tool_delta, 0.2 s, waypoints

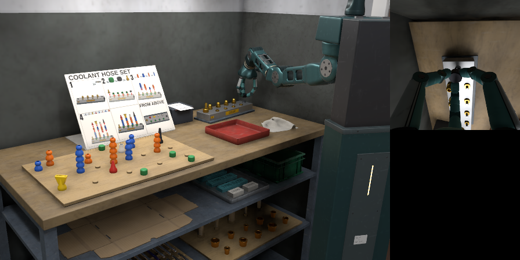R 264 459 2048, -8 99 14, 19 15 -97, 21, tips 0 -18 151, 17 10 151, -16 10 151. Base. Camera 548, 1 31 95, 100 -2 0

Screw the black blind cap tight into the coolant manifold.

R501504515498498500485t501525486i467482476m534485476 B500500500
